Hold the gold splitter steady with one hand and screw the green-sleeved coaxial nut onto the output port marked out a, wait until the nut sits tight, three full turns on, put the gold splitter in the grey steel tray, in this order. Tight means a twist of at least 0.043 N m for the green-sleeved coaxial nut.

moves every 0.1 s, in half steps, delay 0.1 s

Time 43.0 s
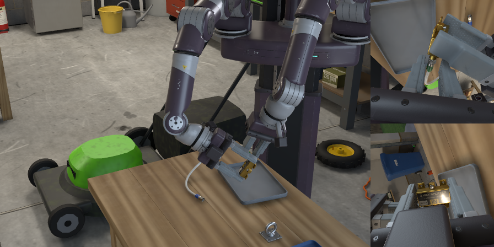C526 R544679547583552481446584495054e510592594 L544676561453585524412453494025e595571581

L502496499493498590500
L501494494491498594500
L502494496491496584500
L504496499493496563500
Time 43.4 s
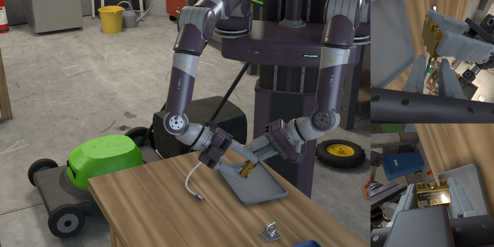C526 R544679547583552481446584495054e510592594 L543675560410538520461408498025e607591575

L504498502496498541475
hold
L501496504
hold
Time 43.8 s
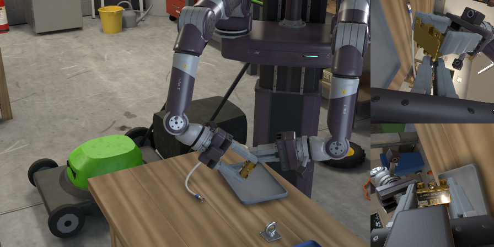C526 R544679547583552482446584496054e510592594 L544675560404522519478402500010e609600575

L501498502502500493500
L501498502503500478500
L500498503504500462500
L500498503504500452500
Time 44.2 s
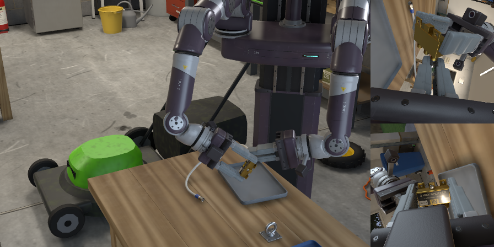C526 R544679547584552482447585496054e510592594 L544675560407532519467405499010e607592575

L501500504506500448500
L502500503506500445500
L502500503506500445500
L502500503506500445500
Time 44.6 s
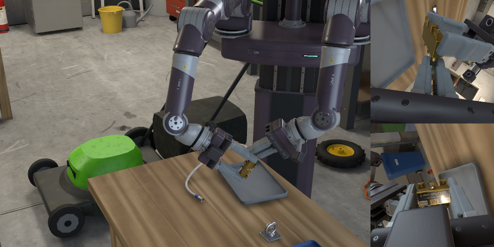C526 R544679547584552482447585496054e510592594 L544675560426564520434425496010e600576579

L502500503506500445500
L502500503506500445500
L503500500505500454500
L503500500503500465500
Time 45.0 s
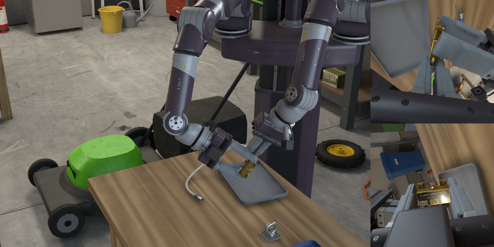C526 R544679547584552482446584496054e510592594 L544675560461589523408461494010e591570583

L504500502503498480500
L502498503501498492500
L502498503
hold
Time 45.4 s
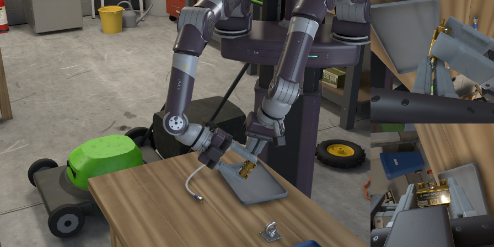C526 R544679547583552482446584495054e510592594 L544676560469592523405470494010e589570584

hold
L501498502503500500515
R503498500497502500500
hold
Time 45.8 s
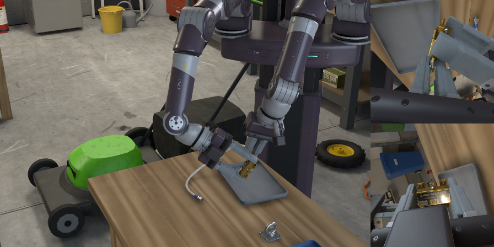C526 R544679547583552481446584495054e510592594 L544676560469592524405470494025e589570583

hold
L502498503498500514500
L501498504497500540500
R501496502501500502500 L501496504496500564500
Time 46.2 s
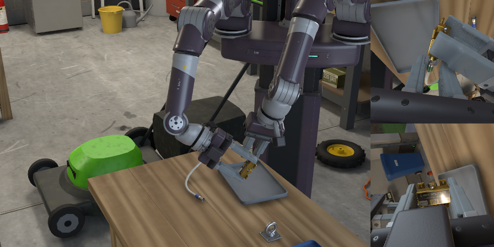C526 R544679547583552481446584495054e510592594 L544676561463590524407463494025e592570582

L501496502495498579500
L502496499493498590500
L501494494491498594500
L502494496491496584500
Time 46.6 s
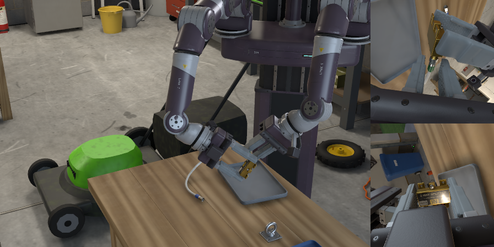C526 R544679547583553481446584495054e510592594 L544676561420556522442419496025e604585576

L504494499494496565500
L502496503497498542475
R501498504 L502498503497500520500
hold
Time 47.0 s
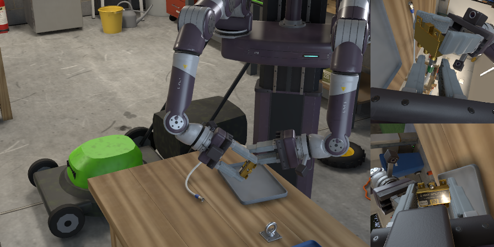C526 R544679547583553481446584496054e510592594 L544675560404522520477403499011e609600574

hold
L501496502501498492500
L501498502503498478500
L500498500504500462500
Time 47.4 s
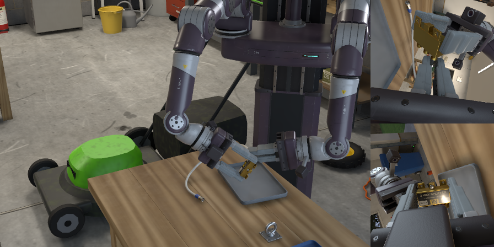C526 R544679547583552482446584496054e510592594 L544675560406528519471404499010e608596575

L501500502504500452500
L501500502504500446500
L501500502506500445500
L501500502506500445500
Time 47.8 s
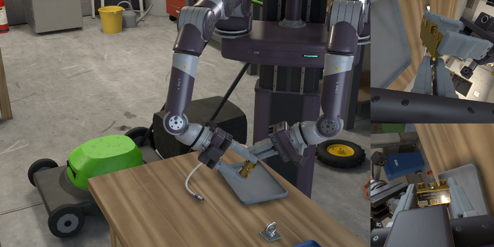C526 R544679547583552482446584496054e510592594 L544675560420557520442419497010e602579577

L504500502506500445500
L504500502506500445500
L503500500504500446500
L502500499504498452500
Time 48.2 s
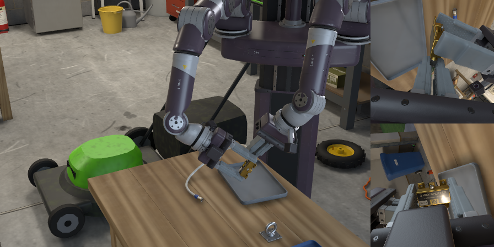C526 R544679547583552482446584496054e510592594 L544675560453585523412453495010e593570582

L502500499502498463500
L503498500501498479515
L503498500501498492500
hold
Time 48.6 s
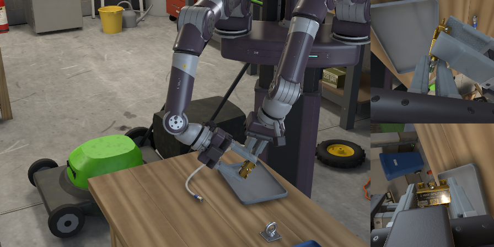C526 R544679547583553481446584495054e510592594 L544675560469592523405470494025e589570583

hold
L502498503499500516500
L501498504497500540500
L501498504497500562500
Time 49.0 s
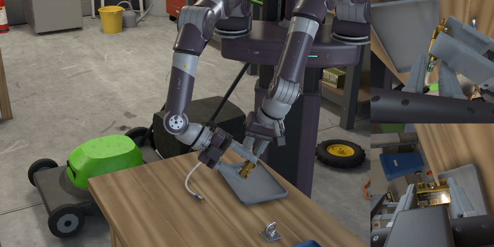C526 R544679547583552481446584495054e510592594 L544676561458588523409458494025e592570582

L501498502495500579500
L502496499493500590500
L502494496491498594500
L502494496491496584500
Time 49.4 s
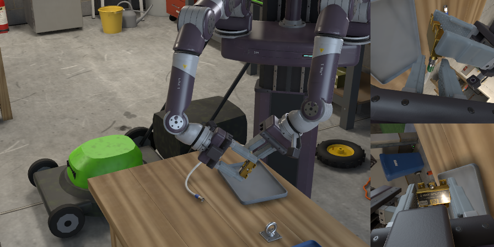C526 R544679547583553481446584495054e510592594 L544675561420556522442419496025e604585576

L503496500493496563500
L502496503496498541475
hold
L501496502
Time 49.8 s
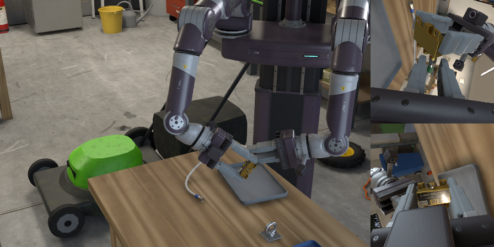C526 R544679547583553481446584496054e510592594 L544675560405522520477403499011e609599574

L501498502500498503500
L501498502501498494500
L501498502503500478500
L500498500504500462500
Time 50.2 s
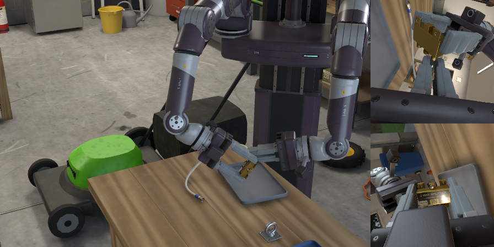C526 R544679547583552482446584496054e510592594 L544675560405525519475403499010e608596574

L501498502505500451500
L501500502506500445500
R501498502498500501500 L501500502506500445500
L501500502506500445500
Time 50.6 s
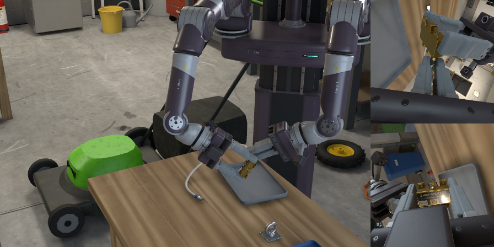C526 R544679547583552482446584496054e510592594 L544675560423560521438422496010e602579577

R503498500 L504500502506500445500
L504500502504500446500
L503500500504500446500
L503500500504498452500
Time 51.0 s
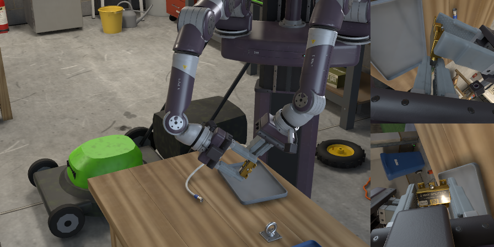C526 R544679547583552482446584496054e510592594 L544675560449583523415448495010e593570581

L503500500502498463500
L503500500501498479500
L503498500501498492500
hold
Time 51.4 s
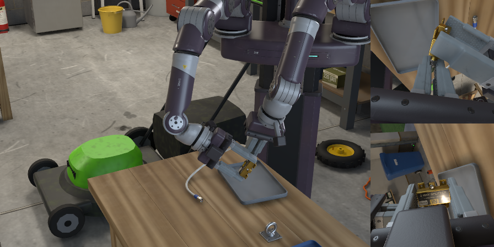C526 R544679547583552482446584496054e510592594 L544676560469592523405469494010e589570583

hold
hold
L501498502500500500515
hold
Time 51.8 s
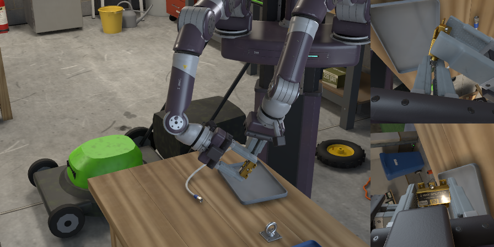C526 R544679547583552482446584496054e510592594 L544676560469592523405470494010e589570583

hold
hold
L502498503501500514500
L501498504499500538500
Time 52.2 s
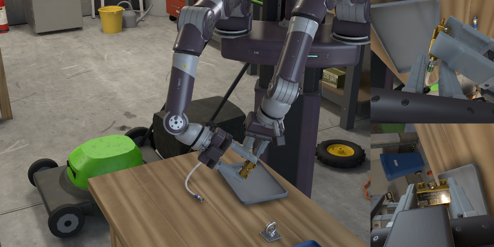C526 R544679547583552481446584496054e510592594 L544675560468592524405469494025e590570583

L501498504497500562500
L501498502493498580500
L502496499492498592500
L501494494491498594500
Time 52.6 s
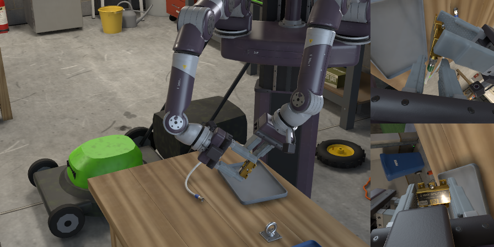C526 R544679547583552481446584496054e510592594 L544676561431568522429430495025e601579577

L502494496491496584500
L504496499494496565500
L503496500496498541475
hold
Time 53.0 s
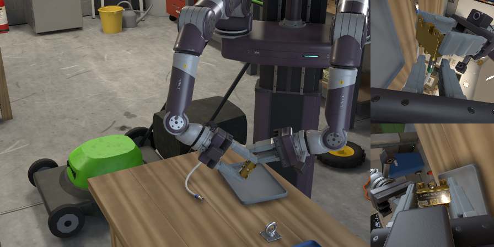C526 R544679547583552481446584496054e510592594 L544675560405526520474404499024e609599574

hold
hold
L501498502502500493500
L501498502503500478500
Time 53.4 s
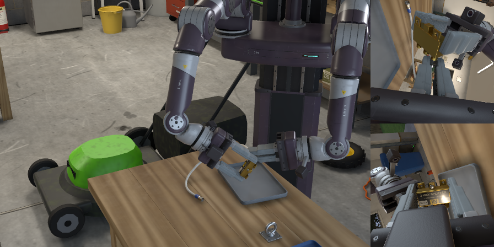C526 R544679547583552482446584496054e510592594 L544675560405523520476403499010e609599574

L500498503504500462500
L500500503504500452500
L501500504504500446500
L502500503506500445500
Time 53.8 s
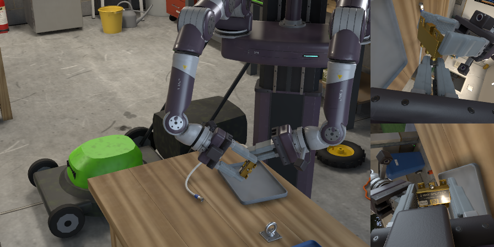C526 R544679547583552482447584496054e510592594 L544675560415548520451413497010e604583576

L502500503506500445500
L504500502506500445500
L502500503506500445500
L502500503506500445500
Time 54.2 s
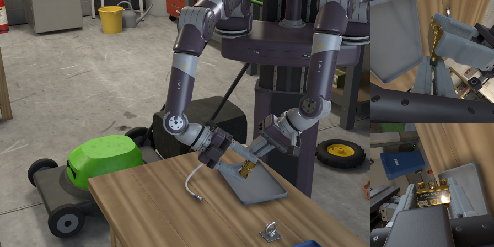C526 R544679547583552482446584496054e510592594 L544675560440577522420440495010e596571580

L503500500504500452500
L503500500502500463500
L503500500501498479515
L503498500501498492500
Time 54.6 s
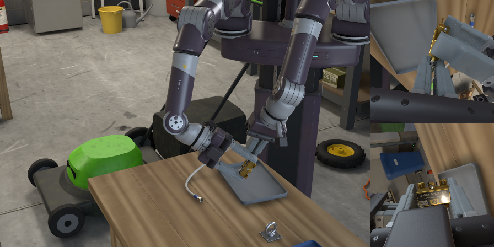C526 R544679547583552482446584496054e510592594 L544676560468592523405468494010e589570583

hold
L502498503
L501498504499500516500
L501498504497500540500
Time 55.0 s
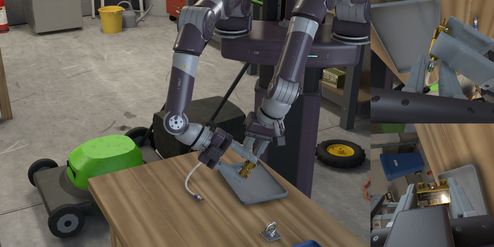C526 R544679547583552481446584496054e510592594 L544676560468592524405469493025e590570583

L500498503497500562500
L501496502495500579500
L500494497492498592500
L501494494491498594500
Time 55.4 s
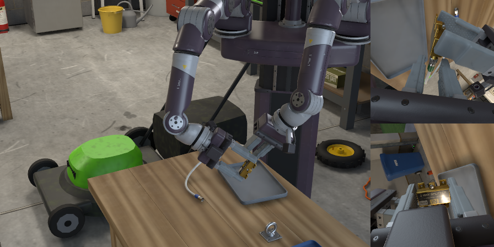C526 R544679547583552481446584496054e510592594 L544676561431568523429430495025e601579577

L502494496490498583500
L504496499494496565500
L503496500497496542475
hold
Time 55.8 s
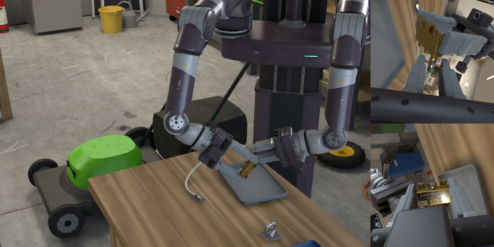C526 R544679547583552481446584496054e510592594 L544675560405523519476403499011e609599574

L500496503499500506500
hold
L501498502501500492500
L501498502503500478500
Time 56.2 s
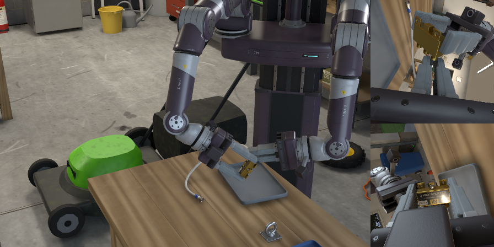C526 R544679547583552482446584496054e510592594 L544675560405523519476403499010e609599574

L501498502504500462500
L500500503504500452500
L500500503504500446500
L502500503506500445500
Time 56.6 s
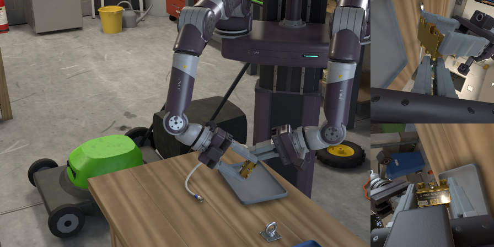C526 R544679547584552482447584496054e510592594 L544675560417552520446416497010e604583576

L502500503506500445500
L502500503506500445500
L501500502506500445500
L501500502504500446500
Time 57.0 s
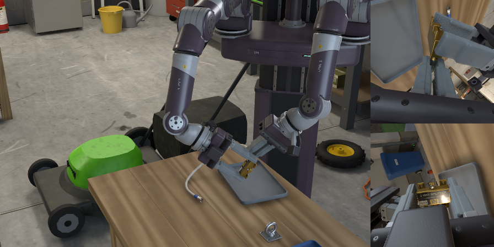C526 R544679547583552482447584496054e510592594 L544675561441578522420440495010e596571580

L503500500504500452500
L503500500503500465500
L503500500501498479500
L503498500501498492500
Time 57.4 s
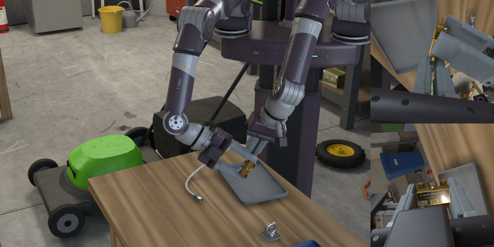C526 R544679547583552482446584496054e510592594 L544676560467592524406468494010e589570583

hold
hold
hold
hold
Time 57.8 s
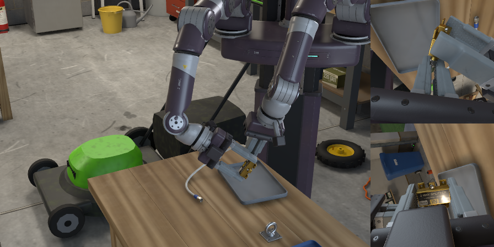C526 R544679547583553482446584496054e510592594 L544676560469592523405470494010e589570583

L501498502502498499515
hold
L502498503
hold
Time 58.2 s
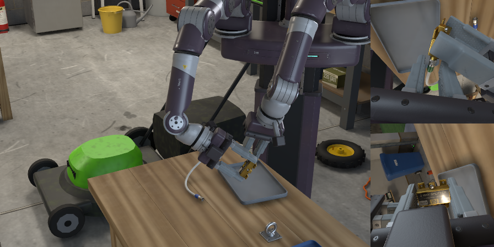C526 R544679547583552481446584496054e510592594 L544676560470592524405470493025e589570583

L502498503499500506500
L501498504499502528500
L501498504497500552500
L501498502495500572500
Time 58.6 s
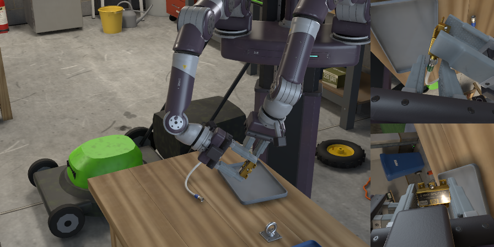C526 R544679547583552481446584496054e510592594 L544676561458588524409458494025e593570581

L502496499493500586500
L499494496493498593500
L502494496492496592500
L503496498491496574500
